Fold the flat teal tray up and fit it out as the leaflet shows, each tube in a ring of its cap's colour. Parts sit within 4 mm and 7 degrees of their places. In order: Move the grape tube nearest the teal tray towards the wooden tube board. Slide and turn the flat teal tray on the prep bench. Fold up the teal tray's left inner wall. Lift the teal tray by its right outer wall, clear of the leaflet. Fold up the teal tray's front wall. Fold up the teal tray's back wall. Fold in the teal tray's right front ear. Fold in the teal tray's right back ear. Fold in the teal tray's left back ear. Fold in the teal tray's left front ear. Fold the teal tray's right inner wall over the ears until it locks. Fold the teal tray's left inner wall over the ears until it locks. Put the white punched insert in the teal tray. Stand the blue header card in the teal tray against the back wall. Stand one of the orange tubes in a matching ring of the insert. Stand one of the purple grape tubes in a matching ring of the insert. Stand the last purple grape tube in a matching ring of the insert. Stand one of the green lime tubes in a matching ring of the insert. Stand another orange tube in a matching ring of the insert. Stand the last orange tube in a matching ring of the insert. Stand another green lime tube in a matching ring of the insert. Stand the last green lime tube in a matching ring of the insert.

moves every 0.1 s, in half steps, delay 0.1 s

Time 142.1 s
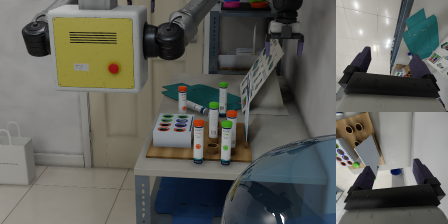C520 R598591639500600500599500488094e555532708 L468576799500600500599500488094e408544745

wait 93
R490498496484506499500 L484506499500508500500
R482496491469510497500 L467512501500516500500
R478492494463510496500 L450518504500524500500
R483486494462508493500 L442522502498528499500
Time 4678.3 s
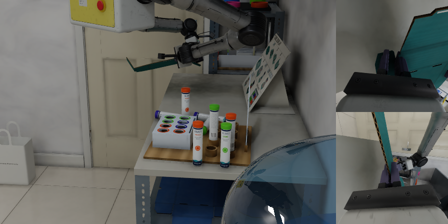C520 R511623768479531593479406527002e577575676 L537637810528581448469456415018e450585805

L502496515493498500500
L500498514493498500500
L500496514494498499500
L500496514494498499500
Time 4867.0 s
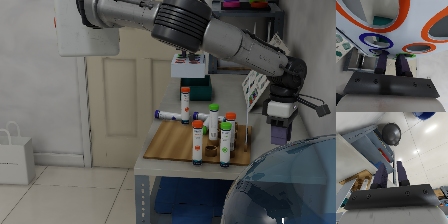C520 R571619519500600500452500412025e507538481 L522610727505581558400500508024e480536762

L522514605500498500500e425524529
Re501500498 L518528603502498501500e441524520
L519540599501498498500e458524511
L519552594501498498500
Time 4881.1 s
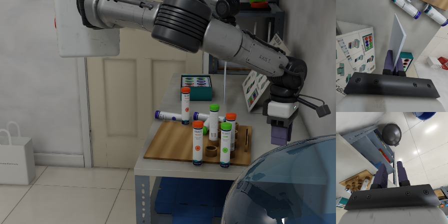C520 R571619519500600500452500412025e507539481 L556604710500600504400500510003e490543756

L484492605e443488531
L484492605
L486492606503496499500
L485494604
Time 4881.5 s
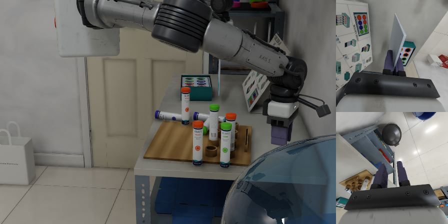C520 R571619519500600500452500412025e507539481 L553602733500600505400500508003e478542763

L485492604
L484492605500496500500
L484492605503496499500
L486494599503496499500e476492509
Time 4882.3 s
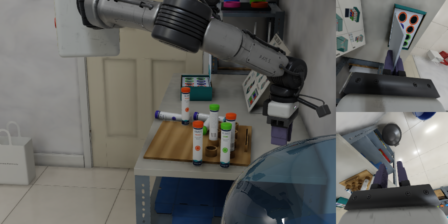C520 R571619519500600500452500412025e507539481 L547601773500600507400500503003e467542766

L500504504
hold
hold
hold
hold
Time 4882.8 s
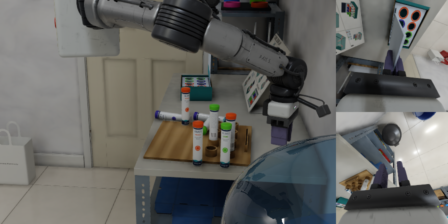C520 R571619519500600500452500412025e507539481 L547602774500600508400500503003e467542766

hold
L501512498
L501522498497500501500
L499522497
L501514498
L500512496
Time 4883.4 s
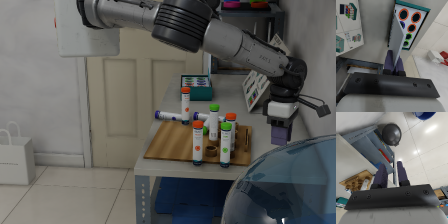C520 R571619519500600500452500412025e507539481 L547606774500600506400500503003e468543766

L499510494
L500510500496500500500
L500510507491500499500
L500512512491500499500
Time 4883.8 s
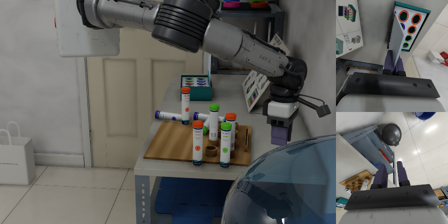C520 R571619519500600500452500412025e507539481 L547608773500600504400500503003e468544766

L500520512493500500500
L497536508
L498548503
L498532499
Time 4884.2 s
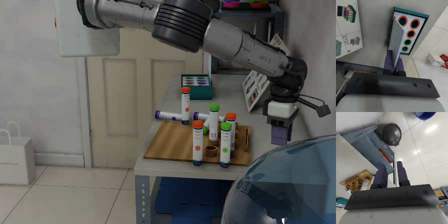C520 R571619519500600500452500412025e507539481 L547613776500600500400500503003e469546765

hold
L500508500
hold
L498506499
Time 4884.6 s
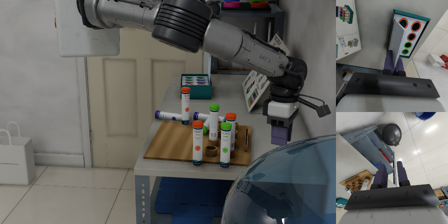C520 R571619519500600500452500412025e507539481 L548615776500600500400500503003e470546765

L499494497
L498480496503500499500
L500468496506500499500
L502464497506500499500
L499464497504500500500
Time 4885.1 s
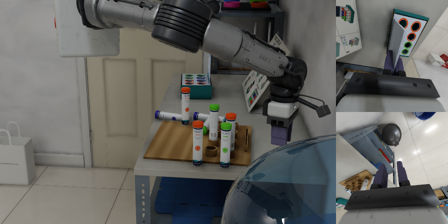C520 R571619519500600500452500412025e507539481 L547611775500600502400500503003e468545766

L499466497504500500500
L499468497504500500500e496482502
L500472496504500500500
L501482498
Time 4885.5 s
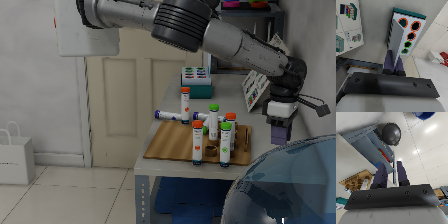C520 R571619519500600500452500412025e507538481 L547604774500600506400500503003e467541766

hold
hold
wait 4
L495510504502502501500
L490518508502504501500
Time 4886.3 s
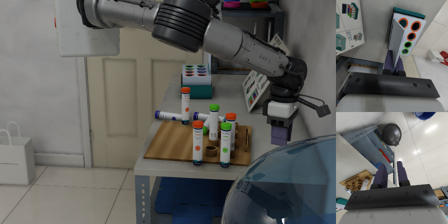C520 R571619519500600500452500412025e507538481 L547602774500600507400500503003e467542766

L491518506
L496514502500502500500
L500512500
L501512498
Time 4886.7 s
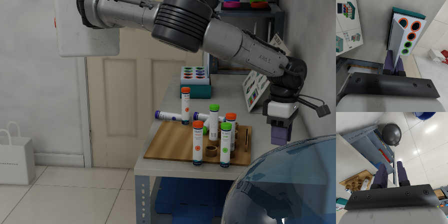C520 R571619519500600500452500412025e507538481 L546606775500600507400500505003e466543766

L499510497498500499500
L500508496496500500500
L501506503493500500500
L500508512493500500500
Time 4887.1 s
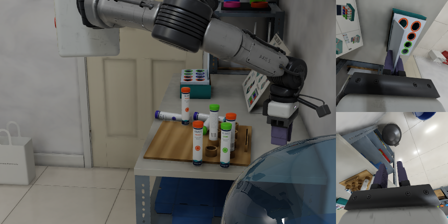C520 R571619519500600500452500412025e507538481 L546608774500600505400500506003e467543766

L500516512493500500500
L500522507
L501516503
hold
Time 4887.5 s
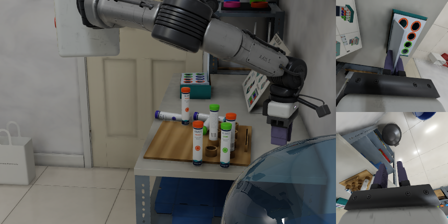C520 R571619519500600500452500412025e507538481 L546612776500600501400500506003e468545766

hold
hold
L499518502
L501536503
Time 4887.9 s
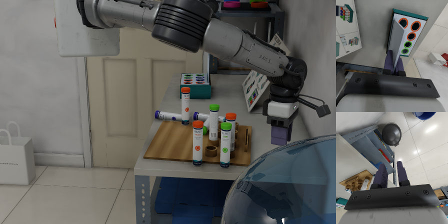C520 R571619519500600500452500412025e507538481 L546613777500600501400500506003e468545766

L500538500
L498532499499500502500
L495536497
L495534497
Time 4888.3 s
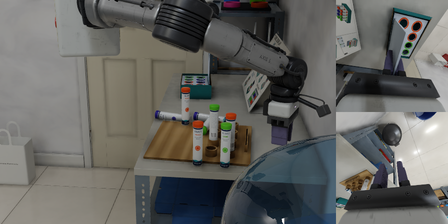C520 R571620519501600500452500412025e507538481 L547618777500600500400500506003e469547765

hold
hold
hold
L498508496
L500500500
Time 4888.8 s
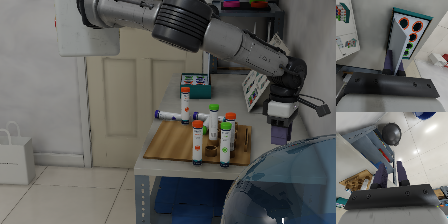C520 R571620519500600500452500412025e507539481 L547619778500600500400500506003e470547765

L501496506496500500500
L502494513491500499500
L501494517490500501500
L502498515490500501500
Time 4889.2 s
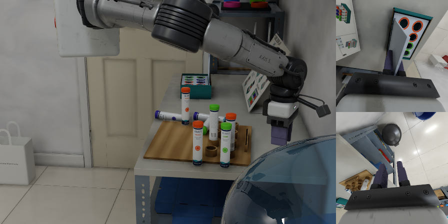C520 R571619519500600500452500412025e507539481 L547618780500600495400500506003e471548765

L502506508
L501514503
L500516500
L500516500
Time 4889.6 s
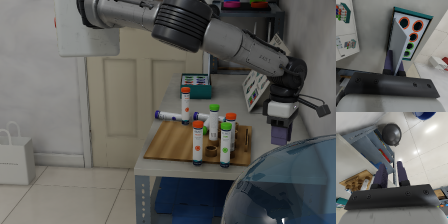C520 R571619519500600500452500412025e507538481 L547621781500600493400500506003e472549764

L500510500
hold
hold
L499508502
L499514502
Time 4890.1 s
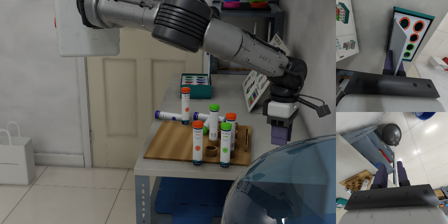C520 R571619519500600500452500412025e507538481 L547622781500600493400500506003e473550764

L502518501
L503516499
hold
hold
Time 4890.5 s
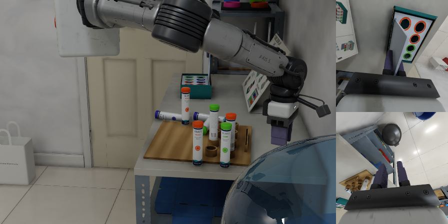C520 R571619519500600500452500412025e507538481 L547625781500600493400500506003e474551763

hold
L500502500500500500527
hold
hold
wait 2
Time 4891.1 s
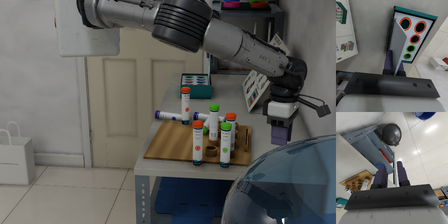C520 R571619519500600500452500412025e507538481 L547626781500600492400500506005e474551763

hold
hold
hold
L500492500
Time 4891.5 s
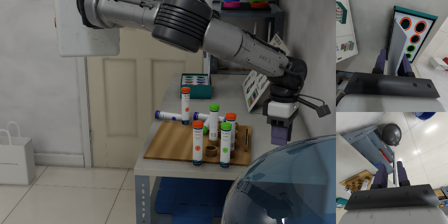C520 R571619519500600500452500412025e507538481 L547626781500600493400500506030e474551763

L500476500e498484503
L500458500
L502448501
L499446502
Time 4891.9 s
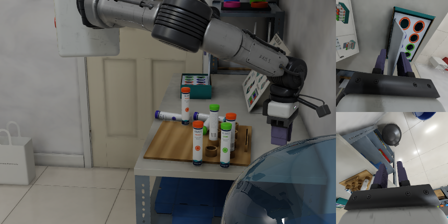C520 R571619519500600500452500412025e507538481 L547619781500600493400500506030e472547764

L500446500
L500444500
L500440500
L500434500
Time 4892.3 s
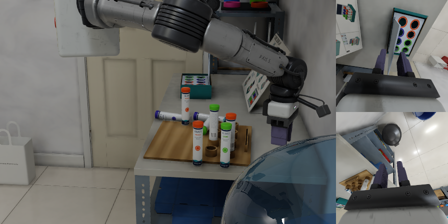C520 R571619519500600500452500412025e507538481 L547607781500600493400500506030e469544765

L501426498
L500432500
L500450500
L500472500
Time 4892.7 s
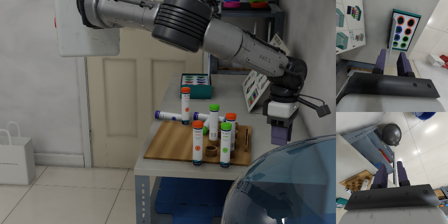C520 R571619519500600500452500412025e507538481 L547592781500600493400500506030e468540766

L500490500
L500498500
hold
hold
B500500505
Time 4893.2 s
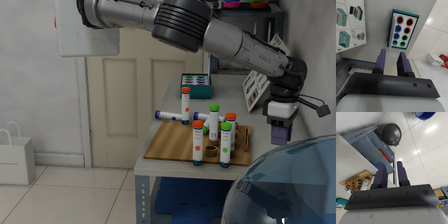C520 R571619519500600500452500412025e507538481 L547590781500600493400500506030e468540766

B500500519
B500500537
B500500551
B500501556
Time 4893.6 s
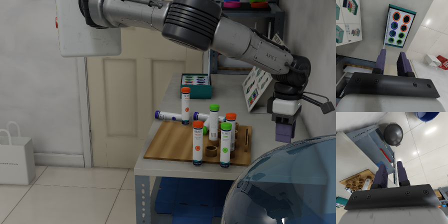C520 R578619529500600500459500409025e520538488 L535590789500600493400500498030e453540768

B500500553
B500500541
B500500522
hold
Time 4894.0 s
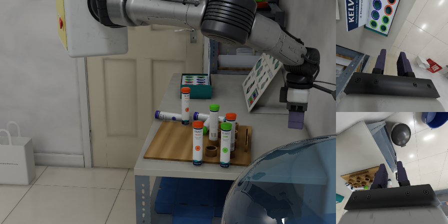C520 R589619550500600500472500404025e535538500 L509590801501600493401500484030e434540769

hold
hold
hold
hold
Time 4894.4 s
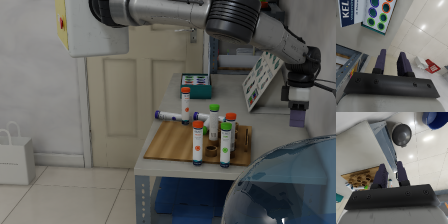C520 R589619550500600500472500404025e534538499 L509590801501600493401500484030e435540769

hold
hold
R500506500 L500506500
R500520500e500518500 L500520500e500518500
R500536500e500536500 L500536500e500536500
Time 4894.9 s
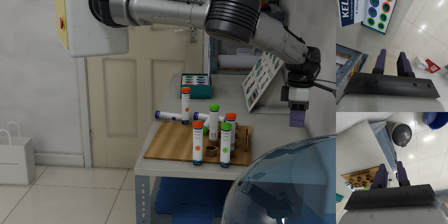C520 R589620550500600500472500404025e535540499 L509591801501600493401500484030e435541769

R498548499e500546500 L498548499e500546500
R500550500e502544501 L500550500e500544500
R500544500e502542501 L500544500e500542500
R500534500e498538499 L500532500e500538500
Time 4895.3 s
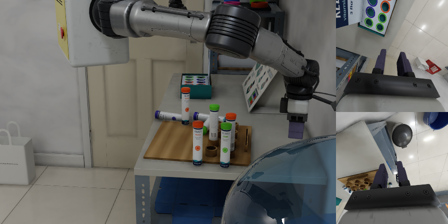C520 R589631550500600500472500404025e535550500 L509601801501600493401500484030e435551769

R500518500e498528496 L500518500e500528500
hold
hold
hold
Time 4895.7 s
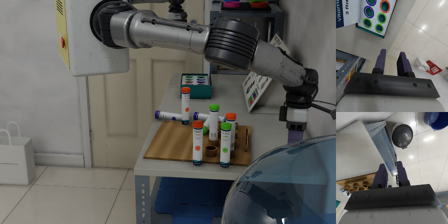C520 R589634550500600500472500404025e534553499 L509605801501600493401500484030e435554769

hold
L500502477500494500500
L502504452498486499504
L503506427498478499500
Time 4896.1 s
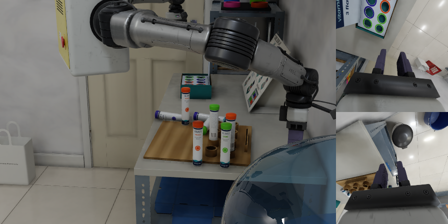C520 R589634550500600500472500404025e535553499 L509605797502600493402500481030e433554769

L505508409498472499507
L507508398499470497500
L505506393497468498500
L506506391497468498500
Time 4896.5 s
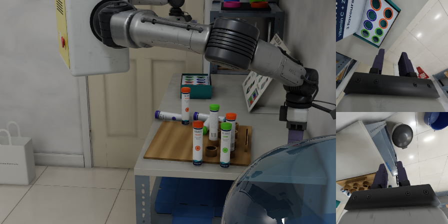C520 R589634550500600500472500404025e535553499 L510606778505600493408502461037e427555769

L505508393497468498505
L505508393497468498500e503498502
L505508393497468498503e512496500
L508506392498468499500
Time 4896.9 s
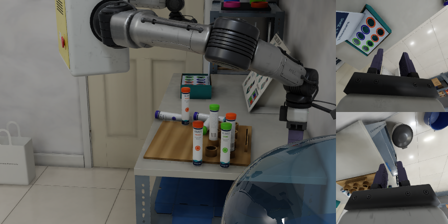C520 R589634550500600500472500404025e534553499 L511608754508599493420502440045e427555769

L506508391498468499500
L506508391497468498500
L505508393497468498505
L507508394497468498500e553502498
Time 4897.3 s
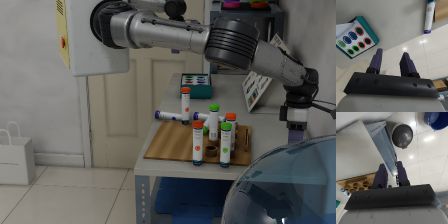C520 R589634550500600500472500404025e534553499 L512610731511599494437502423049e435557769

L507506394497468498503
L506506395498468499500
L505508393498468499500
L505508393498468496500
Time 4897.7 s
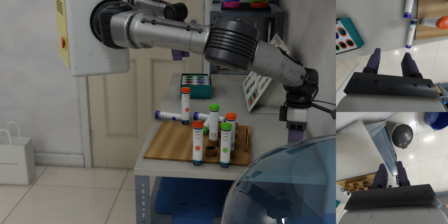C520 R589634550500600500472500404025e534553499 L513611708513599495457502410053e452558766

L505508393498468496505e596514470
L504508394497468498500e602512460
L505508397498468499500
L506514407498470499500
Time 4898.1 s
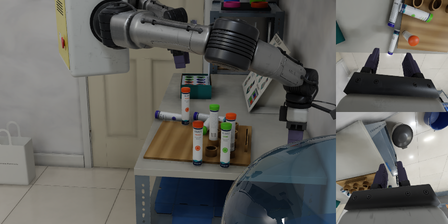C520 R589634550500600500472500404025e534553499 L514613685517599498479501402058e474562757

L503520422497474498500
L502530452498484499500
L501534479500494500503
L500524496
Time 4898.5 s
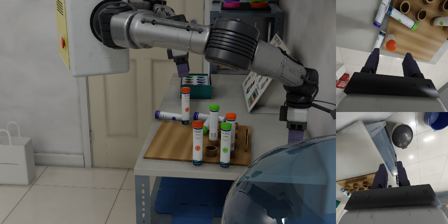C520 R589634550500600500472500404025e534553499 L515618670518598500494501400058e485568749

hold
L500500500
hold
hold
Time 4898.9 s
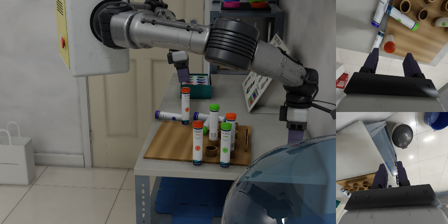C520 R589634550500600500472500404025e534553499 L515620670517598499495500400061e485569749

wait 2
L500522504500500500497
L499544509500500500495
L497552508
L500548504e492522502
